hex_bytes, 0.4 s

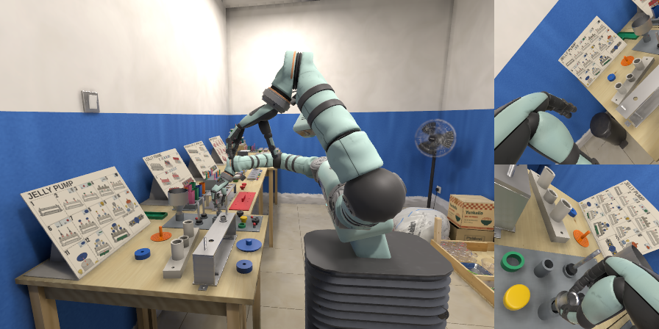R -139 396 1152, 0 100 0, -85 0 -52, 8, tips 13 24 104, 14 53 105, 6 37 55. L 12 85 594, 0 100 0, 99 0 -15, 81, tips 13 10 103, 18 -89 104, 3 -90 105. Base. Camera 467, 0 18 98, 100 2 0

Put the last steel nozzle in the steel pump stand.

AA99724D9800800800FFF8008008008008008008008008008068027FD800800800000800800800800800800800800800800800800
